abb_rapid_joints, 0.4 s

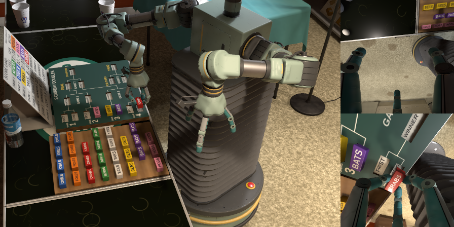R joints 68 48 -80 134 -136 109 74, 337 -173 758, -5 10 -99, -91 41 9, 26, tips 0 -24 147, 15 12 145, -16 11 145. L joints 131 50 -116 84 -108 123 -102, 496 365 1043, 0 0 -100, 0 -100 0, 142, tips 0 82 147, 71 -41 147, -71 -41 147. Torso joints 244. Base. Camera 1267 1038 1928, -52 -57 -63, -76 65 5
T_ROB_R: MoveAbsJ [68.3,48.3,-80.0,134.2,-136.5,109.3,73.6], vmax, fine, tool0;
T_ROB_R: g_MoveTo 26.0;
T_ROB_R: Set_thumb [0.0,-24.3,146.8];
T_ROB_R: Set_index [15.4,11.7,144.6];
T_ROB_R: Set_middle [-15.6,11.5,144.6];
T_ROB_L: MoveAbsJ [130.8,49.9,-116.1,84.3,-108.2,122.7,-102.0], vmax, fine, tool0;
T_ROB_L: g_MoveTo 142.1;
T_ROB_L: Set_thumb [0.0,82.0,146.6];
T_ROB_L: Set_index [71.1,-41.0,146.5];
T_ROB_L: Set_middle [-71.1,-41.1,146.5];
Set_torso [244.0];
Set_base [0.0,0.0,0.0];

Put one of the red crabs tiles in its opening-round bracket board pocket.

T_ROB_R: MoveAbsJ [66.9,48.6,-80.1,133.7,-136.5,108.2,73.4], vmax, fine, tool0;
T_ROB_R: g_MoveTo 11.4;
T_ROB_R: Set_thumb [0.0,-17.0,143.6];
T_ROB_R: Set_index [14.2,7.2,143.4];
T_ROB_R: Set_middle [-15.2,7.7,143.8];
Set_base [0.1,0.1,0.0];
